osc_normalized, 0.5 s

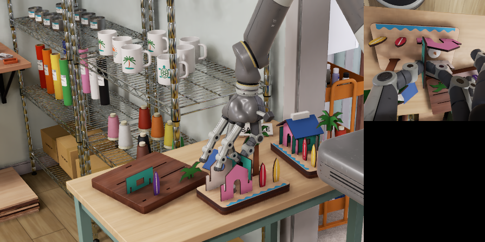R 441 178 121, -1 12 -99, -7 99 12, 0, tips 0 -11 175, 30 95 176, 0 9 177, -30 100 175. Camera -804 1005 837, 82 -43 -38, -48 -88 -4

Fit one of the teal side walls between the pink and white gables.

[-0.003, 0.000, -0.177, 0.000, 0.002, -0.014, 1.00, 0.000, 0.000, 0.000, 0.000, 0.000, 0.000, 0.000, 0.000, 0.000, 0.000, 0.000, 0.000]
